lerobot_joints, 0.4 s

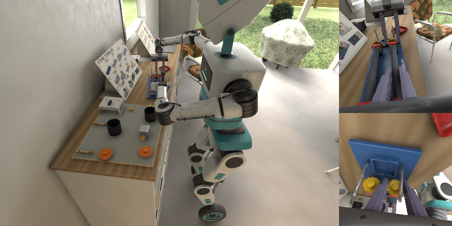R joints 57 83 -74 59 -45 95 60, 348 -507 43, 0 71 -71, -100 -1 0, 39. L joints 71 -9 -99 80 -113 22 6, 346 -345 52, 1 -86 -50, -100 -1 0, 19. Torso joints 371. Base. Camera 372 787 750, -6 -77 -64, -100 6 2
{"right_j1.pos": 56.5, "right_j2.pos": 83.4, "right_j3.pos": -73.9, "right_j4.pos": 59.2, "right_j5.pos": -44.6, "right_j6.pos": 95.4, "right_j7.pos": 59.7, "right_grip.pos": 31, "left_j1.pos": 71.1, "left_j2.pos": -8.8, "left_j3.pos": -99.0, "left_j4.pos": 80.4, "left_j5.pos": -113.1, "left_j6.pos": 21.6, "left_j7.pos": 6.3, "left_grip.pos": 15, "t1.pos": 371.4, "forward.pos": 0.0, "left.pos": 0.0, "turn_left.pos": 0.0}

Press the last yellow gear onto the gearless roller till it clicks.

{"right_j1.pos": 56.0, "right_j2.pos": 84.2, "right_j3.pos": -73.9, "right_j4.pos": 62.0, "right_j5.pos": -43.9, "right_j6.pos": 93.9, "right_j7.pos": 61.0, "right_grip.pos": 23, "left_j1.pos": 71.1, "left_j2.pos": -10.9, "left_j3.pos": -99.2, "left_j4.pos": 77.7, "left_j5.pos": -111.5, "left_j6.pos": 21.4, "left_j7.pos": 4.9, "left_grip.pos": 0, "t1.pos": 371.3, "forward.pos": 0.0, "left.pos": 0.0, "turn_left.pos": 0.0}
